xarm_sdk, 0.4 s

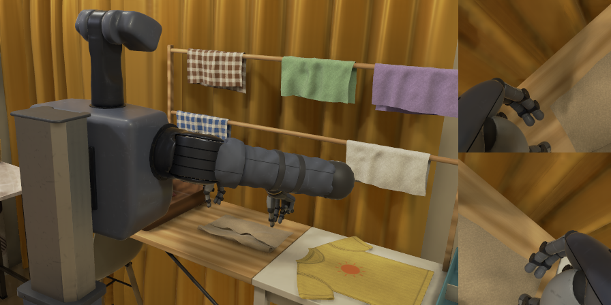R 572 -226 58, -5 0 -100, 100 -6 -5, 27, tips 15 26 124, 24 67 126, 7 68 125, -10 40 66, -21 39 60. L 588 16 65, -1 0 -100, -98 22 0, 27, tips 15 -26 124, 24 -68 125, 6 -68 125, -10 -40 66, -21 -39 60. Base. Camera -715 -689 680, 86 43 -28, 46 -89 4
right.set_servo_cartesian([572.0, -226.0, 57.6, -177.2, 0.1, 86.6])
right.set_gripper_position(239)
right.move_thumb(15.0, 25.8, 124.3)
right.move_index(23.9, 67.5, 125.9)
right.move_middle(6.6, 68.2, 125.4)
right.move_ring(-9.6, 40.5, 66.2)
right.move_little(-21.3, 39.3, 59.7)
left.set_servo_cartesian([587.6, 15.9, 65.4, 179.7, -0.3, -102.6])
left.set_gripper_position(241)
left.move_thumb(15.0, -25.6, 124.5)
left.move_index(23.6, -67.6, 125.2)
left.move_middle(6.4, -68.0, 124.8)
left.move_ring(-9.7, -40.3, 66.1)
left.move_little(-21.4, -39.1, 59.7)
base.move(0.0, 0.0, 0.0)

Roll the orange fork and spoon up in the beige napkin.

right.set_servo_cartesian([601.0, -240.6, 45.6, -179.4, 0.1, 86.6])
right.set_gripper_position(240)
right.move_thumb(15.0, 25.7, 124.3)
right.move_index(23.9, 67.6, 125.9)
right.move_middle(6.6, 68.3, 125.4)
right.move_ring(-9.6, 40.5, 66.3)
right.move_little(-21.1, 39.4, 59.8)
left.set_servo_cartesian([614.2, -13.9, 47.6, 180.0, -0.1, -95.1])
left.set_gripper_position(244)
left.move_thumb(14.9, -26.0, 124.5)
left.move_index(23.7, -68.2, 125.2)
left.move_middle(6.5, -68.0, 124.8)
left.move_ring(-9.8, -40.1, 65.5)
left.move_little(-20.9, -39.2, 58.9)
